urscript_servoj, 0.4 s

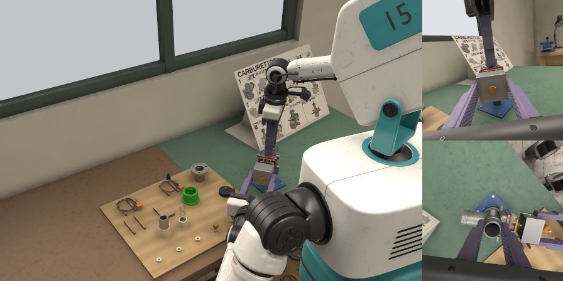R joints 112 3 -122 63 -55 75 -1, 545 -24 142, 1 1 -100, -78 63 0, 34. L joints -9 29 -30 120 -162 6 3, 465 41 102, 78 -62 1, -62 -78 1, 55. Torso joints 387. Base. Camera -437 557 914, 78 -30 -55, -36 -93 1
servoj([1.9545, 0.0440, -2.1303, 1.1053, -0.9673, 1.3010, -0.0251]) # right
rq_move(187) # right
servoj([-0.1532, 0.5126, -0.5222, 2.1001, -2.8202, 0.1071, 0.0465]) # left
rq_move(145) # left
set_torso([0.387])
set_base([0.000, 0.000, 0.0000])

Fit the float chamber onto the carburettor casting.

servoj([1.9533, 0.0430, -2.1307, 1.1039, -0.9672, 1.3011, -0.0256]) # right
rq_move(254) # right
servoj([-0.1301, 0.4766, -0.5239, 2.0788, -2.7316, 0.1272, -0.0555]) # left
rq_move(165) # left
set_base([0.000, 0.000, 0.0005])
